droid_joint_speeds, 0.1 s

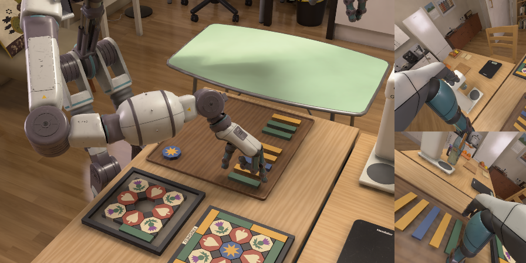R joints 77 30 -72 104 30 -70 52, 712 33 50, 0 1 -100, 94 34 0, 76, tips 22 -8 153, 21 123 155, 9 54 93. L joints 93 49 -31 106 58 -106 33, 740 325 499, 0 0 -100, -100 0 0, 119, tips 22 14 152, 30 -130 154, 6 -130 154. Torso joints 464. Camera 1594 -889 1135, -62 52 -59, 65 76 -1

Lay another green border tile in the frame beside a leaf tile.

[-0.06, -0.03, -0.02, -0.07, -0.07, 0.07, 0.00, 0.36, 0.000, 0.000, 0.000, 0.000, 0.000, 0.000, 0.000, 0.000, 0.000, 0.00, 0.00, 0.00, 0.00, 0.00, 0.00, 0.00, 0.00, 0.000, 0.000, 0.000, 0.000, 0.000, 0.000, 0.000, 0.000, 0.000, 0.000]
